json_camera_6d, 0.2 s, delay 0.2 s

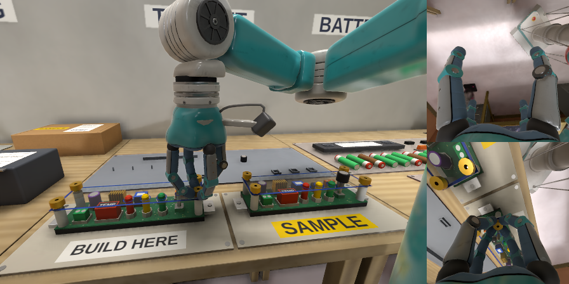R -23 72 274, -1 95 30, -87 14 -46, 10, tips 0 -11 122, 12 0 122, 0 12 122, -12 0 122. L -446 -22 -232, 0 96 29, 70 -21 68, 126, tips 0 73 123, 73 0 123, 0 -73 123, -73 0 123. Base. Head -46 17. Camera 1058, 0 -96 -29
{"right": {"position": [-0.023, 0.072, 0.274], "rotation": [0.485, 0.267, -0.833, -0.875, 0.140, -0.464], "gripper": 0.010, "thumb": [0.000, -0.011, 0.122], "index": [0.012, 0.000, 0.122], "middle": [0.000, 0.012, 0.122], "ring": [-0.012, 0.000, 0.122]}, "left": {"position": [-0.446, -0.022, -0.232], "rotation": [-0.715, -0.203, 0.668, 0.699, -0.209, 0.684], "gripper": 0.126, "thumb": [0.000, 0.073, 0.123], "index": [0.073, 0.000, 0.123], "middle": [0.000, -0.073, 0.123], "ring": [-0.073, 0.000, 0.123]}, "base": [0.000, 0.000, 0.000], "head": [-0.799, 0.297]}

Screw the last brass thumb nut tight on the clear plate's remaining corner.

{"right": {"position": [-0.023, 0.072, 0.275], "rotation": [-0.423, 0.274, -0.864, -0.906, -0.131, 0.402], "gripper": 0.000, "thumb": [0.000, 0.003, 0.113], "index": [-0.008, -0.001, 0.109], "middle": [0.001, -0.009, 0.108], "ring": [0.009, -0.001, 0.108]}, "left": {"position": [-0.446, -0.022, -0.232], "rotation": [-0.715, -0.204, 0.668, 0.699, -0.209, 0.684], "gripper": 0.126, "thumb": [0.000, 0.073, 0.123], "index": [0.073, 0.000, 0.123], "middle": [0.000, -0.073, 0.123], "ring": [-0.073, 0.000, 0.123]}, "base": [0.000, 0.000, 0.000], "head": [-0.798, 0.297]}
